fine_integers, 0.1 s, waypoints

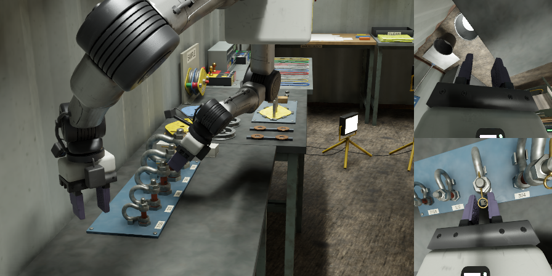R 255 -71 101, 62 -3 -78, -5 -100 0, 20. L 316 366 170, -1 0 -100, -72 -70 1, 38. Base. Camera -77 1221 597, 18 -94 -31, -98 -18 -2
25545,-7083,10070,29513,-712,10274,2018,31607,36645,16960,28900,-12201,-58,3850,0,0,0

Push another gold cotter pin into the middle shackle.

26797,-7258,10070,29508,-563,10231,18,31595,36587,16890,28811,-12362,-22,3850,1,-26,-1
